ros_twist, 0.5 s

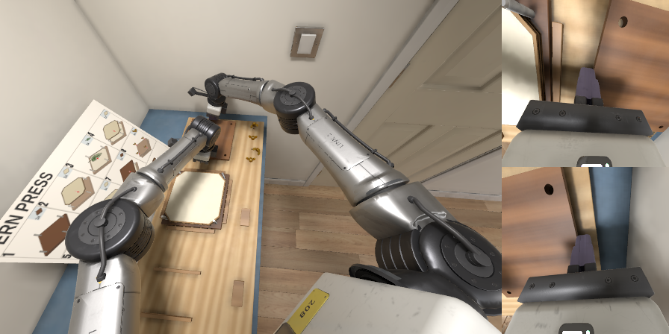R 745 -273 43, 22 20 -96, 70 -71 1, 0. L 593 -118 42, 20 21 -96, 71 -71 -1, 0. Base. Camera 210 -42 605, 36 -31 -88, -65 -76 0

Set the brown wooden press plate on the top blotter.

right_twist: {linear: {x: -0.004, y: 0.002, z: 0.001}, angular: {x: 0.00, y: 0.00, z: 0.00}}
right_gripper: {position: 0.000}
left_twist: {linear: {x: 0.002, y: -0.004, z: 0.000}, angular: {x: 0.00, y: 0.00, z: 0.00}}
left_gripper: {position: 0.000}
cmd_vel: {linear: {x: 0.000, y: 0.000}, angular: {z: 0.000}}
